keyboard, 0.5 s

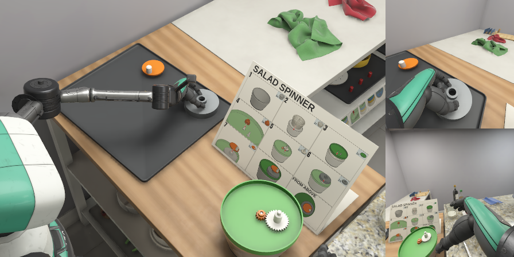R 190 792 362, 3 62 79, 91 -34 23, 96, tips 15 -12 123, 21 106 124, 4 106 125, -13 107 122, -28 104 102. L 35 1111 1085, 63 77 11, 15 3 -99, 24, tips 16 -19 125, 15 -73 125, 6 -43 74, -10 -41 66, -21 -39 60. Base. Camera 2035, 1 76 65, 100 -1 0

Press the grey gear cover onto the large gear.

L> x9 thumb 0 -7 0 index 0 -3 0
